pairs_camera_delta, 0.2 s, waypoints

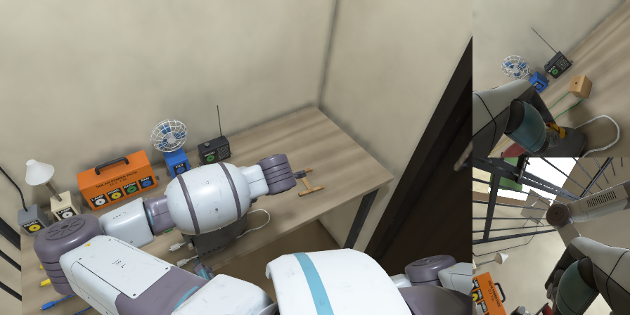R -99 287 858, -46 -65 60, -48 -39 -79, 0, tips 30 54 100, 26 60 154, 8 54 93. L 12 136 964, -15 76 63, 54 59 -59, 0, tips 22 -43 153, 24 -70 155, 9 -56 79. Camera 927, -6 -68 -73

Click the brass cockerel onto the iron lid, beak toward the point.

R: thumb thumb_x=+0 thumb_y=+0 thumb_z=+0 index index_x=+0 index_y=-2 index_z=+0 middle middle_x=+0 middle_y=+0 middle_z=+0 | L: position x=-2 y=+2 z=+1 rotation rx=+1.7 ry=-2.3 rz=+0.0 thumb thumb_x=+2 thumb_y=-10 thumb_z=-3 index index_x=+2 index_y=+10 index_z=-3 middle middle_x=+0 middle_y=+0 middle_z=+0
